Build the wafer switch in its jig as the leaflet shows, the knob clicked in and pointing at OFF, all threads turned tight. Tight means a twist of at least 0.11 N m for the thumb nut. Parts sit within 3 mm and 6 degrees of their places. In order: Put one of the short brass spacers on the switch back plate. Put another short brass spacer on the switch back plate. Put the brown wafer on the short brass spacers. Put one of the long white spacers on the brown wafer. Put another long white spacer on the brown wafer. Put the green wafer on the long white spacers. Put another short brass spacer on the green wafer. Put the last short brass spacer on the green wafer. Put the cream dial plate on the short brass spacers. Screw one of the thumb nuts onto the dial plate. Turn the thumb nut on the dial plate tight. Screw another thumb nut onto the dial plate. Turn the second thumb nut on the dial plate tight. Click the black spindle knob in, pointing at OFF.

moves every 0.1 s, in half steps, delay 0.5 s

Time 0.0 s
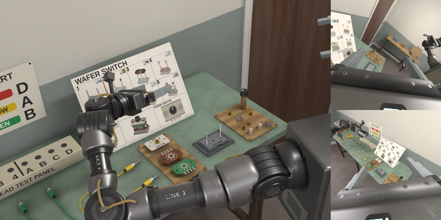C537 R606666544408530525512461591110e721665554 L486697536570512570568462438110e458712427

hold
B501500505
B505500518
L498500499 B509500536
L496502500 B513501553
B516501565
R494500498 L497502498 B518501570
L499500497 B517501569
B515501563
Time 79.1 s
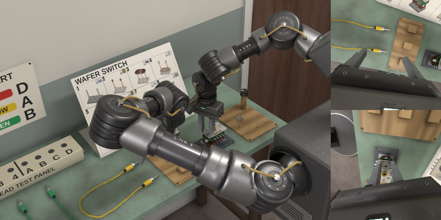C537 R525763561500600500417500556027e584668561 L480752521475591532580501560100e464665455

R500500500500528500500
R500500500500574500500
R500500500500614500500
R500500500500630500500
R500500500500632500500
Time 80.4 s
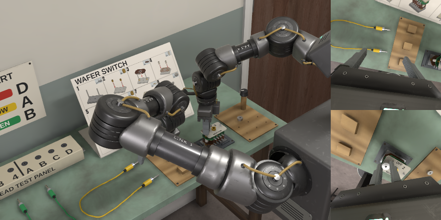C537 R525763561500600500530500595020e584676566 L480752521475591532580500560100e464665455

R500500500500632500500e502498501
R500500500500634500500e500500500
R500500500500634500500e498496496
R500500500500632500500e498500499
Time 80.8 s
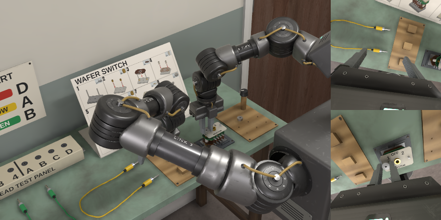C537 R525763561500600500588500547020e584676566 L480752521475591532580501560100e464665455

R500500500500632500500e499506502
R500500500500634500500e500502500
R500500500500634500500e499498497
R500500500500634500500e498502499
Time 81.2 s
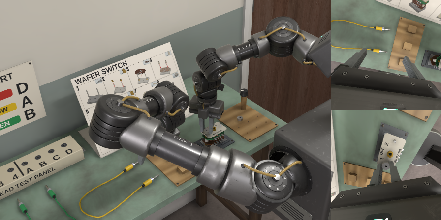C537 R525763561500600500586500450020e584676566 L480752521475591532580500560100e464665455

R500500500500632500500
R500500500500606500500e500514504
R500500500500558500500
hold
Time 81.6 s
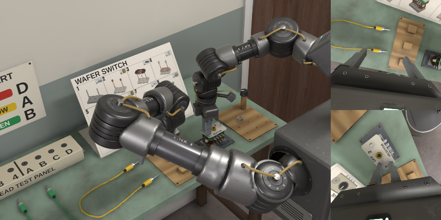C537 R525763561500600500515500401020e584676566 L480752521475591532580501560100e464665455

hold
R500500500500500500500
R500500500500500500510
R500500500500500500506
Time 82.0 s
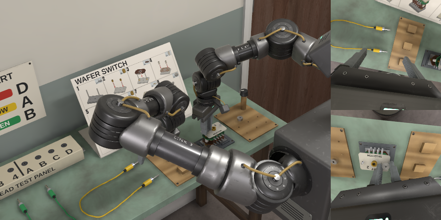C537 R525763561500600500441500419020e584678566 L480752521475591532580501560100e464665455

hold
hold
R500500500500492500500
R500500500500454500500
R500500500500410500500
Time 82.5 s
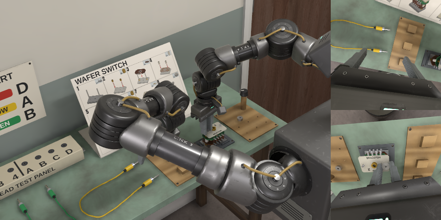C537 R525763561500600500429500429020e584678566 L480752521475591532580501560100e464665455

R501500498499382502500e501470491
R500498500499376502500
R502498501500376500500
R500498500500374500500
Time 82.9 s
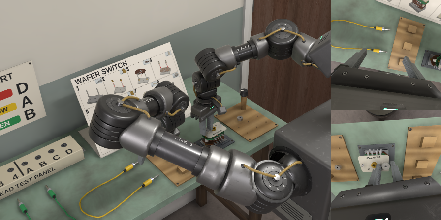C537 R525763561500600500432500426026e584678566 L480752521475591532580501560100e464665455

R500500500500374500500
R500500500500374500500
R501500498500374500500e502488494
R501498498499376502500e502498501
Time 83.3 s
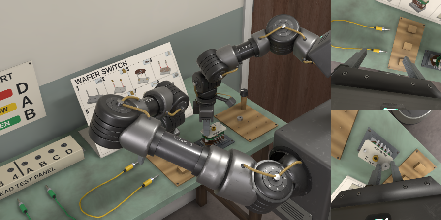C537 R525763561500600500502500400026e584673565 L480752521475591532580500560100e464665455

R500500500499376502500e502498501
R501500503500376500500e502500501
R500500500500374500500e500500500
R500500500500374500500e501504503
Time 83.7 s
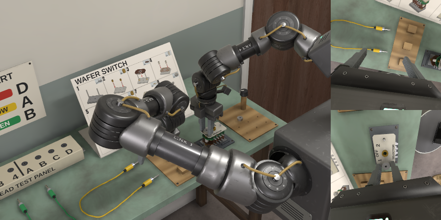C537 R525763561500600500577500436026e584668562 L480752521475591532580500560100e464665455

R500500500500374500500e500502500
R500500500499374502500e500500500
R500500500499374502500e501496498
R502498501500374500500e502500501
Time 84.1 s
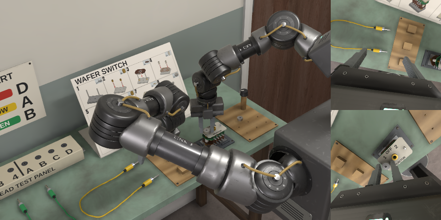C537 R525763561500600499599500515026e584668562 L480752521475591532580501560100e464665455

R501498498500376500500e500502500
R500500500500376500500e499498497
R500502500500374500500e501498498
R500500500499374502500e500498500
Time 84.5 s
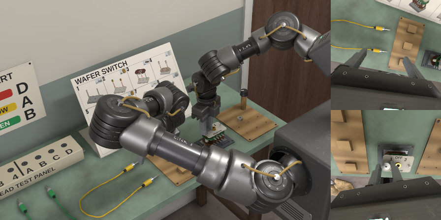C537 R525763561500600499553501585026e584668562 L480752521475591532580501560100e464665455

R501498498499372502500e501502503
R502498501500376500500e502500501
R500500500500374500500
R500500500500382500500
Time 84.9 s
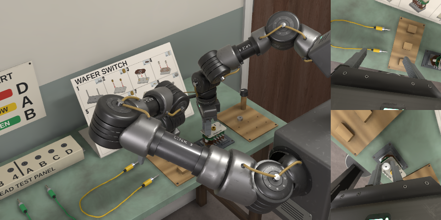C537 R525763561501600500473501596026e584668561 L480752521475591532580501560100e464665455

R500500500500420500500
R501500498500466500483
hold
hold
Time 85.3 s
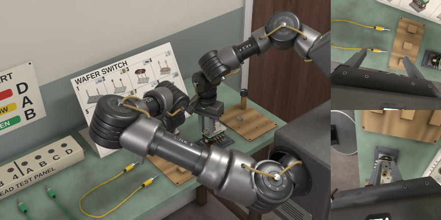C537 R525763561501600500415501552026e584668561 L480752521475591532580501560100e464665455

hold
hold
hold
R500500500500508500500
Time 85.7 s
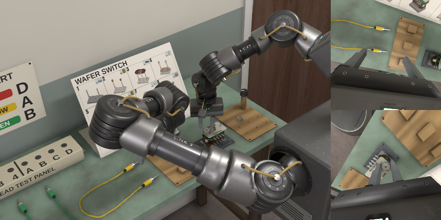C537 R525763561501600500400501499026e583665559 L480752521475591532580500560100e464665455

R500500500500550500500
R500500500500596500500
R500500500500626500500
R500500500500632500500
R500500500500634500500
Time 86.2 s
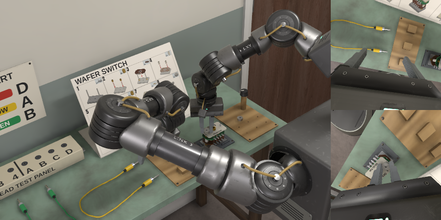C537 R525763561501600500400501499020e583665559 L480752521475591532580500560100e464665455

R500500500500632500500
R500500500500632500500
R501500498500632500500e504520512
R501500498500634500500e505508508
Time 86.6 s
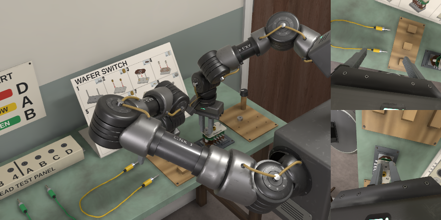C537 R525763561501600500419501559020e583668562 L480752521475591532580501560100e464665455

R501500498500632500500e503498502
R501500498500634500500e502496501
R500500500500632500500e500498500
R500500500500634500500e500498500
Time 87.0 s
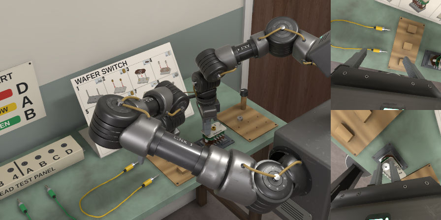C537 R525763561501600499484501599020e584675565 L480752521475591532580500560100e464665455

R500500500500632500500e498500499
R500500500500632500500e500500500
R500500500500632500500e500500500
R500500500498632499500e498502499
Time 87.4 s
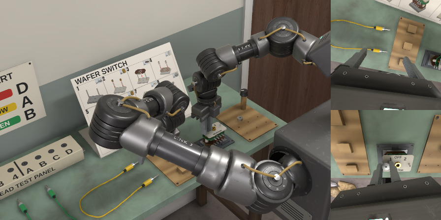C537 R525763561500600499567501574020e584676566 L480752521475591532580501560100e464665455

R500500500498632499500e497502498
R500500500500632500500e498502499
R500500500500626500500e498500499
R500500500500598500500
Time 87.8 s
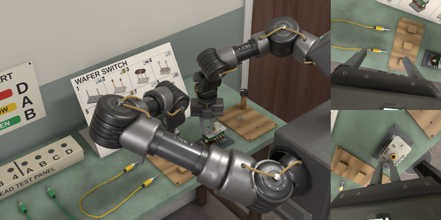C537 R525763561499600500599501483020e585676566 L480752521475591532580501560100e464665455

R500500500500564500500
R500500500500542500500e498496496
R500500500498534499500
R498500499500522500500
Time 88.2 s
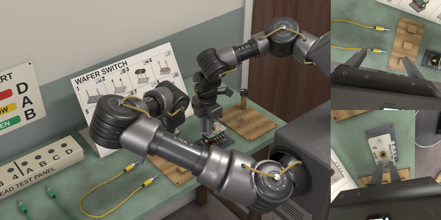C537 R525763561500600500549500413020e584676566 L480752521475591532580501560100e464665455

Re499494497
hold
hold
hold
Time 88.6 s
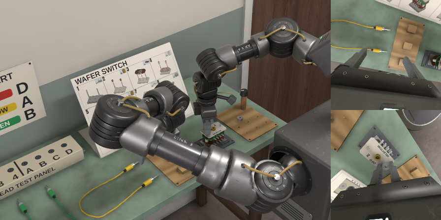C537 R525763561500600500507500400020e584676566 L480752521475591532580501560100e464665455

R500498500500518500500
R500498500500536500500
R500498500499544502500
R500498500500540500500e500502500
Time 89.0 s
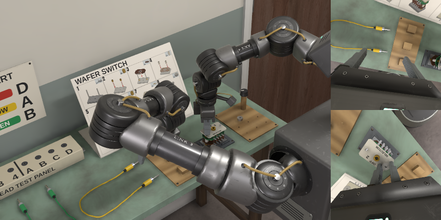C537 R525763561500600500501500400020e584675565 L480752521475591532580501560100e464665455

R500498500500538500500e499494497
R500498500500534500500
R500498500500524500500
hold
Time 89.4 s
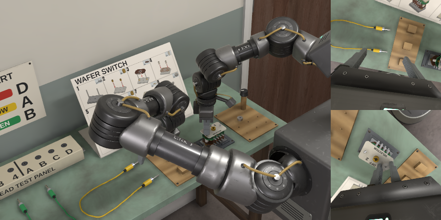C537 R525763561500600501486501401020e584676566 L480752521475591532580501560100e464665455

hold
hold
hold
hold
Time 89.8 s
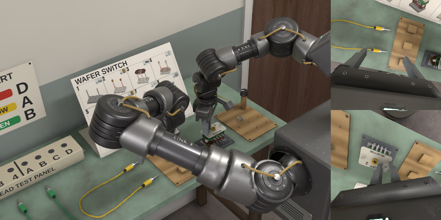C537 R525763561500600500466500406020e584676566 L480752521475591532580500560100e464664455

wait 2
R500498500500544500500
R500498500500580500510
R500498500500572500507
hold
R500498500
R500496500500498500503
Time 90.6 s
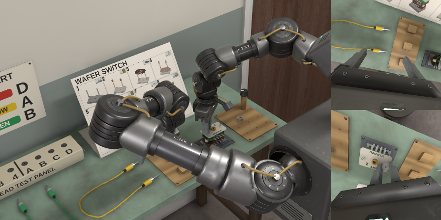C537 R525763561500600500461500408020e584676566 L480752521475591532580501560100e464665455

R502484501500488500500e505476496
R506470506500470500500e510456495
R518470516500436500500e521444501
R529482528500406500500e529452511
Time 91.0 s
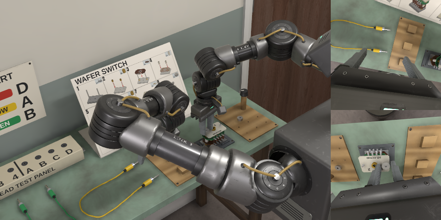C537 R525763561500600500430500429028e584679567 L480752521475591532580501560100e464665455

R537496535500388500500e535468523
R538502541500384500500e536476525
R537506538500384500500e534474522
R537508538500382500500
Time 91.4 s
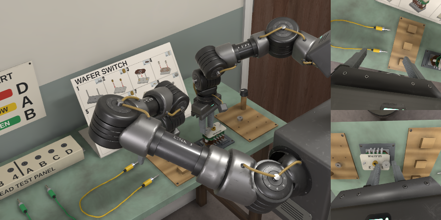C537 R526760561500600500436500423032e585675566 L480752521475591532580500560100e464665455

R537510535500384500500
R537510538500382500500
R537512538500384500500e528492520
R536512537500384500500e529506528
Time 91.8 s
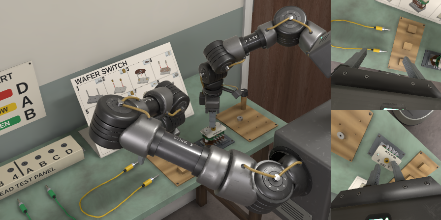C537 R531758566500600501489501401032e591668569 L480752521475591532580500560100e464665455

R537516535500382500500e530514531
R537516535500382500500e531514529
R537516535500384500500e529516528
R536516537500384500500e529516528
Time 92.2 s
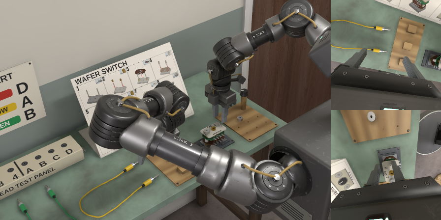C537 R538760574500600500563501423032e597663573 L480752521475591532580500560100e464665455

R534518536500382500500e531522529
R535520534500382500500e532520528
R535522534500384500500e529522526
R533524533500392500500e529524526
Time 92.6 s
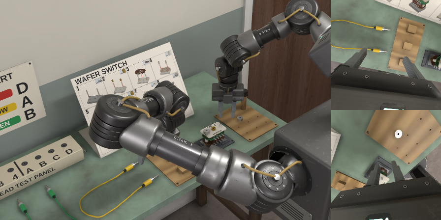C537 R546763582500600500600500501032e603664578 L480752521475591532580500560100e464665455

R530528531500428500500e525528523
R526530526500468500500
R517522518
R507510507
